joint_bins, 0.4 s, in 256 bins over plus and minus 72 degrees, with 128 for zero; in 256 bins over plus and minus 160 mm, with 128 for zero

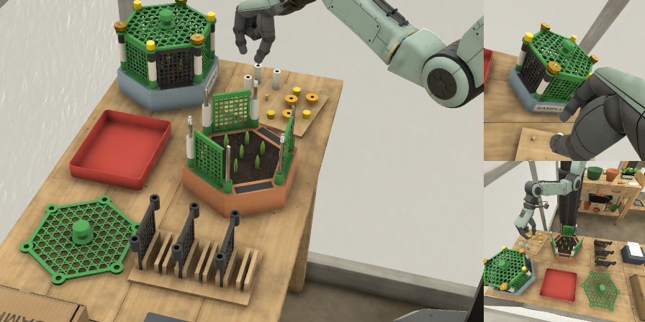R joints 73 20 86 6 -68 0, 307 -601 166, 11 1 -99, 31 -95 3, 13, tips 20 34 149, 21 79 150, 8 52 88, -13 49 79. Torso joints 785. Camera 939 583 1038, -35 -66 -67, -90 44 3

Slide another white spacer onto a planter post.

134 137 96 134 152 119 29 128 128 128 128 128 128 128 128 129 128 128 128 128
